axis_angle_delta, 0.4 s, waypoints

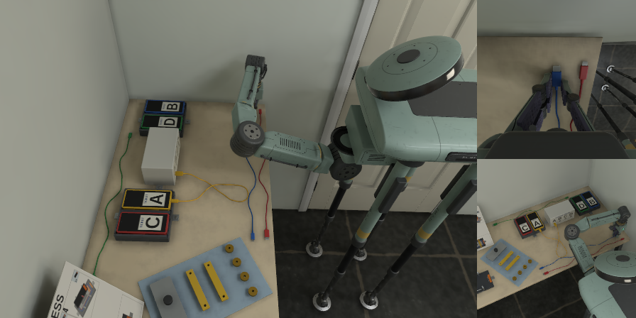R 539 -344 868, 0 0 -100, -100 0 0, 15. Base. Camera 648 881 1983, -4 -65 -76, -100 0 5

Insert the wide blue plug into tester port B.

position: 0.1 0.0 1.2; rotation: -0.01 -0.01 1.00 1.0; gripper: 0.0
